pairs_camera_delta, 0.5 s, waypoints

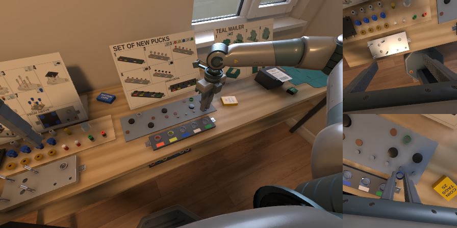R 161 -32 704, 0 65 76, 80 -45 39, 20. L -381 76 326, 0 65 76, 96 -22 19, 128. Camera 1311, 0 -65 -76

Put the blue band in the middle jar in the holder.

R: position x=-75 y=+43 z=-69 rotation rx=-0.2 ry=+0.0 rz=-0.1 grip=-10 | L: position x=+0 y=+0 z=+0 rotation rx=+0.1 ry=+0.0 rz=+0.0
